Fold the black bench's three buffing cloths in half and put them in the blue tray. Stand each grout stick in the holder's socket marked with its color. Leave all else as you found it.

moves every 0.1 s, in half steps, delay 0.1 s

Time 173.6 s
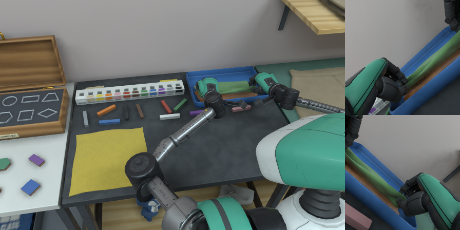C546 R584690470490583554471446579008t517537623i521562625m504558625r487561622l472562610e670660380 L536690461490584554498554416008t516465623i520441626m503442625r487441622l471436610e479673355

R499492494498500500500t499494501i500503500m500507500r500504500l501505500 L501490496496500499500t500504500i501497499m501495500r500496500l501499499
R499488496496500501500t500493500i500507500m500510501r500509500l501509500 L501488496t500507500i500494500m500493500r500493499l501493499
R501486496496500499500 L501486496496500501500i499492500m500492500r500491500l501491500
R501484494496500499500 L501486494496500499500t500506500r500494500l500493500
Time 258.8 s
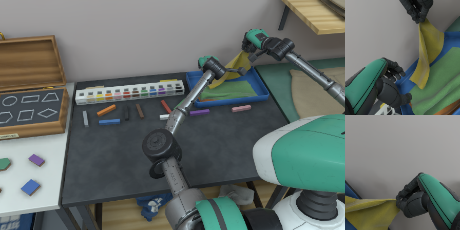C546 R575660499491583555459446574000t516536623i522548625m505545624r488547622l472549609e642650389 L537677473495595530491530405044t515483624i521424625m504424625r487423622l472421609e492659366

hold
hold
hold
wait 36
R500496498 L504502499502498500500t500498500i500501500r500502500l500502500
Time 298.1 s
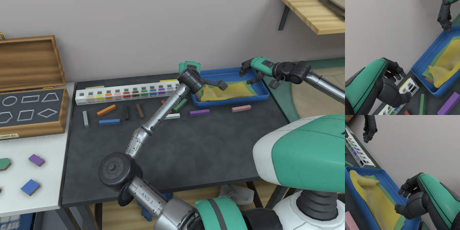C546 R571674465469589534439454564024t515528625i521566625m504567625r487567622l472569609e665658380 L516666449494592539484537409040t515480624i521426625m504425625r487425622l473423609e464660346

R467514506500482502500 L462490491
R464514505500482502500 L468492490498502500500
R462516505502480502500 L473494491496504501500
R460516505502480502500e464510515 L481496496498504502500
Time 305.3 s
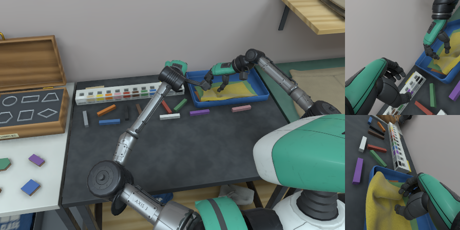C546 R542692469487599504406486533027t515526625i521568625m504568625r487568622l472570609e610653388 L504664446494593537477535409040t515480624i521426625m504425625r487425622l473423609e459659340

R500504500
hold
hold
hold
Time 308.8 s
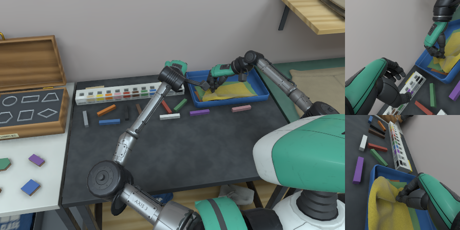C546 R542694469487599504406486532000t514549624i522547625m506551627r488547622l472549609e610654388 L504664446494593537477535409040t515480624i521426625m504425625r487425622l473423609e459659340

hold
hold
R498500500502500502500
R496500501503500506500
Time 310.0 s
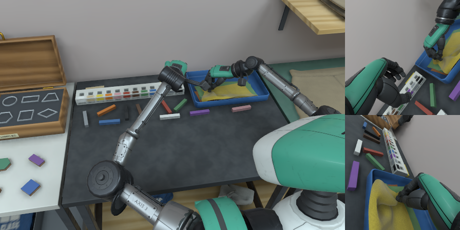C546 R537694470474596510410472534000t514549624i522547625m506551627r488547622l472549609e619660390 L504664446494593537477535409040t515480624i521426625m504425625r487425622l473423609e459659340

R490500501503502510500
R490498501503502510500
R492500501505502507500
R492500501505502507500
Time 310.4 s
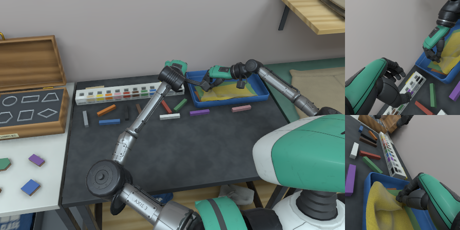C546 R535694471469594512412466535000t514549624i522547625m506551627r488547622l472549609e620661390 L504664446494593537477535409040t515480624i521426625m504425625r487425622l473423609e459658339

R492500503503502508500
R492500503503502508500
R490500501503502508500
R492500501503502508500
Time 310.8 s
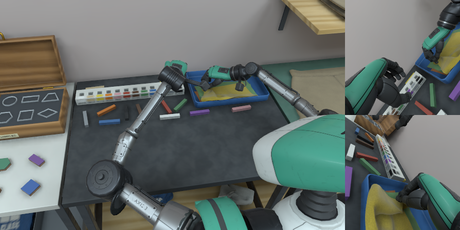C546 R533694471464592515415461535000t514549624i522547625m506551627r488547622l472549609e621664390 L504664446494593537477535409040t515480624i521426625m504425625r487425622l473423609e459658339

R490500503503502508500
R492500503503502506500
R492500503503502506500
R494500503503500506500
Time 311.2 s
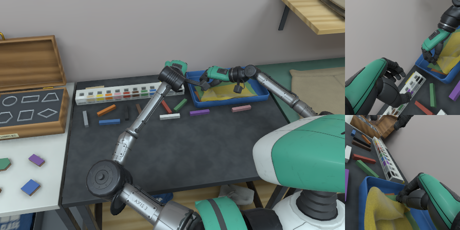C546 R531694472459589518418455536000t514549624i522547625m506551627r488547622l472549609e621666389 L504664446494593537477535409040t515480624i521426625m504425625r487425622l473423609e459658339

R494500501503500506500
R494498501
Rt501497501i499501501m498498499r499502500l500501500
Rt501494501i499503501m498499499r500504500l500504500
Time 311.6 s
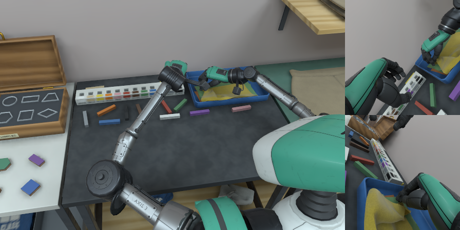C546 R530694473456588519420452535000t514549624i522547625m506551627r488547622l472549609e620667389 L504664446494593537477535409040t515480624i521426625m504425625r487425622l473423609e459658339

Rt501495500i500503501m498499499
hold
Rt502497500i501503501m499500499
Rt502499500i501502501
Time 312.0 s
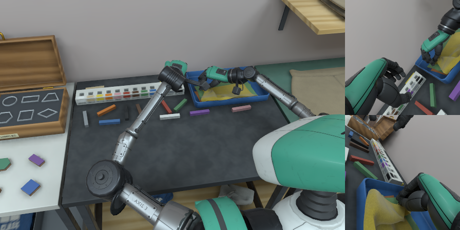C546 R530694473456588519420452535000t512545624i522548625m504551626r488551622l472553609e620667389 L504664446494593537477535409040t515480624i521426625m504425625r487425622l473423609e459658339

Rt501498500i501503501
Rt501499500
Rt501499500
Ri500501500m500499500
Rt501500500
Rt501502499i501499499
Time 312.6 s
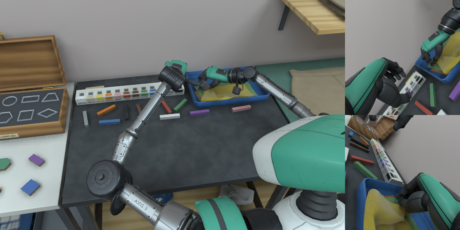C546 R530694473456588519420452535000t513544623i523551626m503551626r488551622l472553609e620667389 L504664446494593537477535409040t515480624i521426625m504425625r487425622l473423609e459658339

R502494500500500502500t501500500i500501500m500501500r499501500l500501500
R504488497t500494500i500504500m500505500r499505500l500505500
R503482496t500489501i500509501m499508501r500508500l501506500
R503476496500498500500t500489501i501509501m501507500r500507500l501506500
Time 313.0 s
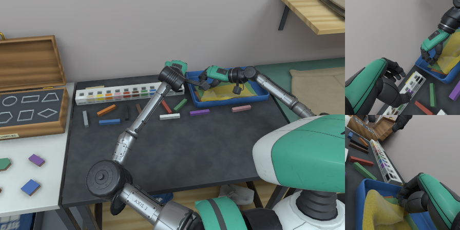C546 R530693473455587519420451535000t513542623i523553625m503554626r487554622l472556609e622666389 L504664446494593537477535409040t515480624i521426625m504425625r487425622l473423609e459658339

R506476497i500506500l500505500
R508478497500498500500t501498500i499501499m501501499l500502500
R511484492500496498500t501495501i498505500m500505500r500506500l500507500
R517488490500494498500t501490500i499510500m500511500r500509499l500509500
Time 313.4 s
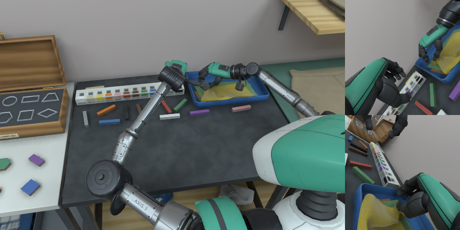C546 R531688472455587519420451534011t513533624i523560626m504560625r487559622l473561609e623665390 L504664446494593537477535409040t515480624i521426625m504425625r487425622l473423609e459658339

R521490489500494498500t501489500i499511500m500511500r500509500l501509500
R523490487500492498500t501493500i499506500r500508500l500507500
R526490484498492498500
R526492484498492498500
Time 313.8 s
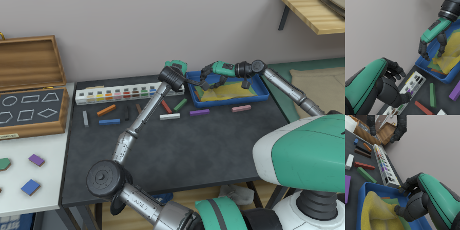C546 R535686470456588517417453530033t515523624i522571626m504571625r487570622l473571609e627665390 L504664446494593537477535409040t515480624i521426625m504425625r487425622l473423609e459658339

R528492486499490496500l500501500
R528494484499490496500
R524492485498492498500
R524494487498492498500
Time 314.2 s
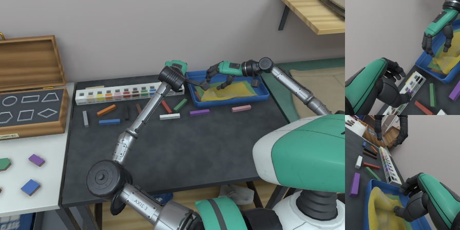C546 R541684467457589513414455525034t515522624i521571626m504572625r487572622l473573609e633665390 L504664446494593537477535409040t515480624i521426625m504425625r487425622l473423609e459658339

R521494489500492498500
R517494490500494498500
R511496492498496498500
hold
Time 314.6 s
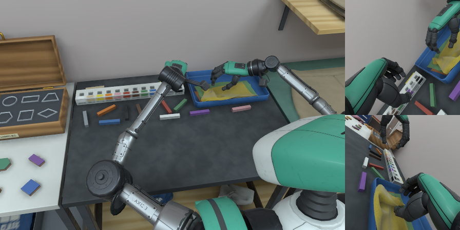C546 R546683464457590511413456521034t515522624i521571626m504572625r487572622l473574609e636665389 L504664446494593537477535409040t515480624i521426625m504425625r487425622l473423609e459658339

hold
R509492495500504500500i500501500m500501500l500501500e522492497 L502500500500504498500t500499500m500501500r500501500l500502500
R519486489500510500500t500497500i500503500m500503500r500503500l500503500 L502500500499510494500t500495500i500504500m500504500r500505500l500505500
R528480486500514500500 L504500499499514492500
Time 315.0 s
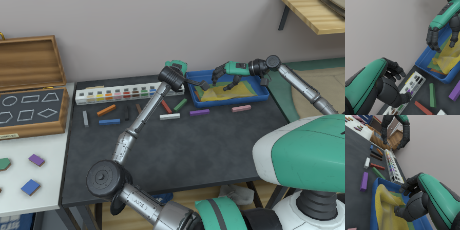C546 R548682463458590511413456522035t515522624i521572626m504572625r487572622l473574609e641664389 L505664446496593537476535410039t515480624i521426625m504426625r487426622l473424609e458659339

R530478484500514500500 L506502501499514492500m500504500
R534476483500516500500 L506502503499516490500t501493499i499503500m500502500
R536476481500518502500 L508502501498516488500t500500501i500500501
R536474481500518502500 L508502501498516488500t500495499i500502500m500502500
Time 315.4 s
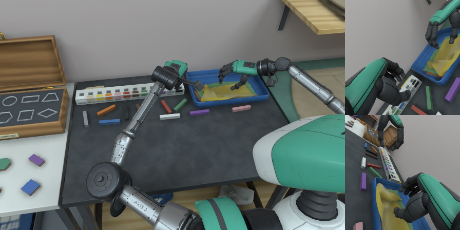C546 R554678461459590515416457531040t515519624i521574626m504574625r487575622l473576609e650663387 L506664446505593536469536412029t515474624i521431625m504430625r487430622l472428609e458660339

R536474481500518500500 L508504501499518490500t500503500i500499500m500500501
R536478481498518500500 L515506504499522494500t500502500i499500500
R534480483498516500500 L521510505500524498500i500499500m500499500
R533482488500514498500 L525514507502526500500
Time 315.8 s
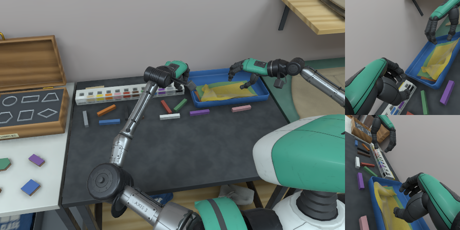C546 R562673457461590521421456543040t515519624i521574626m504574625r487575622l473576609e661660382 L509665447516593534459538417029t515474624i521431625m504431626r487430622l472428609e459662340

R531486488498512498500 L529516508502528500500
R529488488498512498500e526482484 L529514508502528498500
R529486490498514498500 L531516508500528498500
R531486490498514498500 L533518508500530500500
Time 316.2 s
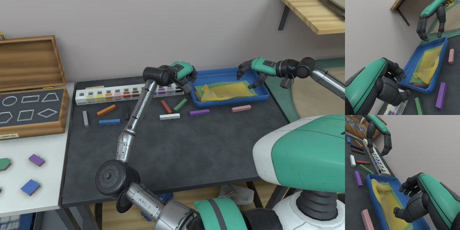C546 R570669455465591525426457553040t515519624i521574626m504574625r487575622l473576609e669656378 L516669449525592530442539429030t515475624i521431625m504430625r487430622l472428609e464665346

R533488488497512496500 L536518509502530500500
R531490490497512496500 L536518509502530498500
R529488490498512498500 L534518510500528498500
R529490490498512498500 L532518510500526500500
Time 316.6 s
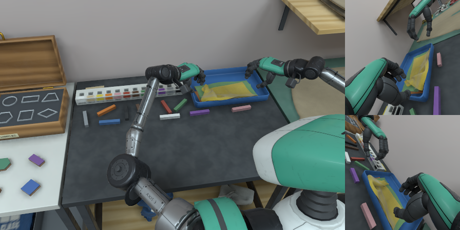C546 R577667453470592526431460561040t515519624i521574626m504574625r487575622l473576609e674654374 L524673451532592524427540444030t515475624i521431625m504430625r487430622l472428609e472667353

R527490490498512498500 L532516510502526500500
R525490491498512498500 L529516508502524500500
R523490493498510498500 L527514507500522500500
R519492493500508498500 L523510507500518500500
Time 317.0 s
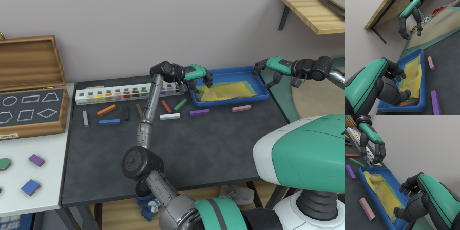C546 R583665451473592528437461567040t515519624i521574626m504574625r487575622l473576609e677653371 L531677453536592518418540459030t515475624i521431625m504430625r487430622l472428609e481667359

R517494494500506498500 L517510506500516500500
R510494497 L508506503
R502496498
L500498500502500500500
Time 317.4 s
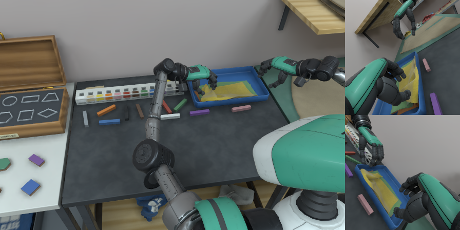C546 R586664451475593528439462570040t515519624i521574626m504574625r487575622l473576609e679653370 L534679453538591514415540467030t515475624i521431625m504430625r487430622l472428609e485665362

hold
L502498498500500500500
hold
L500500500
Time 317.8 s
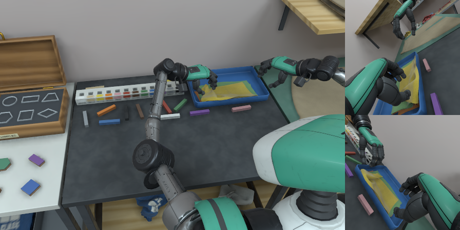C546 R586664451475593528439462570040t515519624i521574626m504574625r487575622l473576609e678653370 L534679453538591515415541467030t515475624i521431625m504430625r487430622l472428609e485665362

B504500500
B512500500
B519500500
B523500500
